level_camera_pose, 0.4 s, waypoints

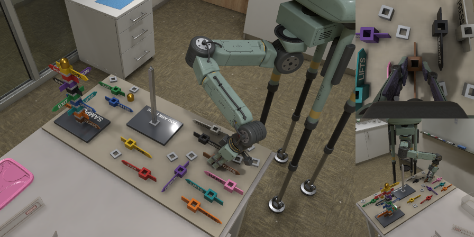R 151 1005 763, -35 90 27, 61 0 79, 33. Base. Camera 1802, 0 72 70, 100 0 0
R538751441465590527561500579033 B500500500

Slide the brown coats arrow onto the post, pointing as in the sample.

R523719443465590526560500580024
